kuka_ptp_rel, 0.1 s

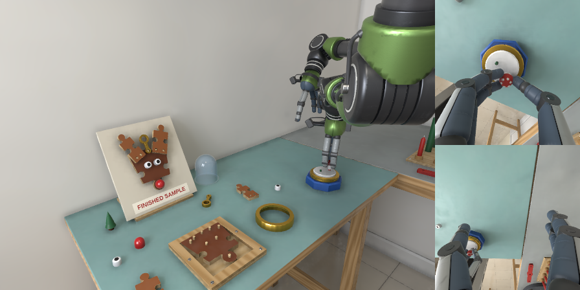R joints 7 29 62 38 -105 73, 616 -222 164, 0 0 -100, 26 -97 0, 126, tips 0 -75 146, 12 74 147, -12 74 147. L joints -43 7 79 12 -52 158, 418 -113 72, -3 6 -100, 50 -87 -7, 13, tips 0 16 145, 12 -15 146, -12 -15 146. Torso joints 809. Base. Camera -72 564 439, 81 -46 -36, -51 -86 -4

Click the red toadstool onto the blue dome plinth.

L: PTP_REL {A1 0.01, A2 0.08, A3 -0.35, A4 0.06, A5 0.26, A6 -0.10}
L: GRIP(0.3)
